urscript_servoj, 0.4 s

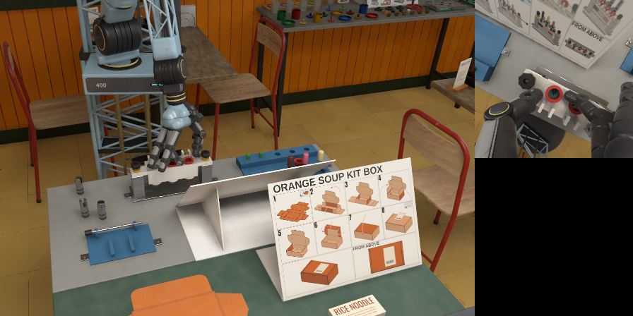R joints -30 23 -2 139 42 5 37, 487 243 921, 20 16 -97, 63 -78 0, 40, tips 0 -33 176, 30 121 160, 0 30 178, -30 121 161. Torso joints 527. Base. Camera 1815 248 1786, -83 10 -55, 9 99 3
servoj([-0.5291, 0.3959, -0.0423, 2.4199, 0.7412, 0.0939, 0.6535])
rq_move(188)
set_thumb([0.000, -0.033, 0.176])
set_index([0.030, 0.121, 0.160])
set_middle([0.000, 0.030, 0.178])
set_ring([-0.030, 0.121, 0.161])
set_torso([0.527])
set_base([0.000, 0.000, 0.0000])

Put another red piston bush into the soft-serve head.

servoj([-0.6173, 0.3666, -0.1395, 2.4144, 0.7151, 0.1496, 0.6974])
set_thumb([0.000, -0.032, 0.176])
set_index([0.030, 0.123, 0.158])
set_middle([0.000, 0.029, 0.178])
set_ring([-0.030, 0.124, 0.158])
